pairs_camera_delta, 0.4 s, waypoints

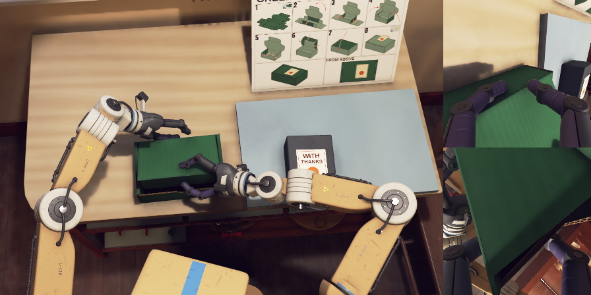R -92 71 1341, -89 -10 45, 8 93 36, 37, tips 0 -27 146, 0 26 146. L -110 -36 1424, 69 19 70, 71 -33 -62, 25, tips 0 22 146, 0 -21 146. Base. Camera 1389, 1 -37 -93

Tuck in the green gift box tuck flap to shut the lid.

R: position x=+1 y=+15 z=+9 rotation rx=-13.5 ry=+1.6 rz=-0.7 grip=-18 thumb thumb_x=+0 thumb_y=+5 thumb_z=-1 index index_x=+0 index_y=-4 index_z=+0 | L: position x=+1 y=+1 z=+0 rotation rx=-0.1 ry=-0.2 rz=-0.2 grip=-2 thumb thumb_x=+0 thumb_y=+0 thumb_z=+0 index index_x=+0 index_y=+2 index_z=-1 | base forward=+0 left=+0 turn_left=+0.0
